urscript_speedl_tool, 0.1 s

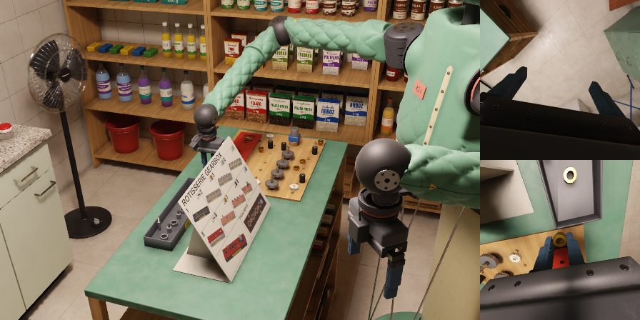R -140 1035 1736, 1 100 0, -95 1 31, 23. L 214 649 730, 0 100 0, 33 0 -94, 110. Base. Camera 1135, -1 50 86, 100 3 0

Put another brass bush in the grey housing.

speedl(in_tool([0.229, 0.065, -0.002, 0.00, 0.00, 0.00]), a=5) # right
rq_move(255) # right
speedl(in_tool([0.000, 0.003, 0.002, 0.00, 0.00, 0.00]), a=5) # left
rq_move(0) # left
set_base([0.000, 0.000, 0.00])
